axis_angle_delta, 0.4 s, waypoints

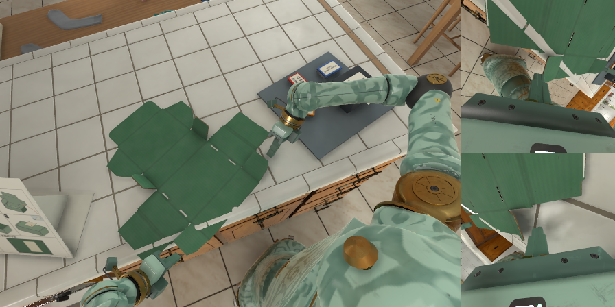R 400 -235 945, -2 57 -82, 4 -82 -57, 0. L 378 188 956, 3 -57 -82, 4 -82 57, 0. Base. Camera 236 65 1648, 33 -27 -91, -71 -71 -5

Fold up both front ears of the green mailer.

right position: -0.1 0.0 -0.3
left position: -0.1 0.0 -1.7; rotation: -0.90 -0.42 -0.08 0.8; gripper: 0.0
base: 0.0 0.0 0.0
